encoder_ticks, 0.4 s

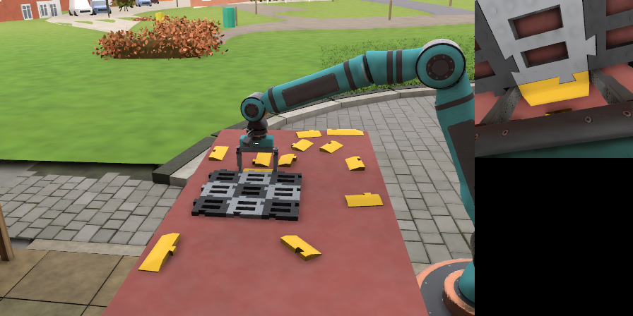R joints 5 18 93 0 69 79, 811 -70 813, -1 0 -100, 99 11 0, 110. Base. Camera 468 1278 1407, 27 -89 -37, -96 -28 -4
2109,2247,3109,2049,2836,2942,110,0,0,2048

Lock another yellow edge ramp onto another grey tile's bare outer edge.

2109,2240,3093,2049,2858,2942,110,0,0,2048
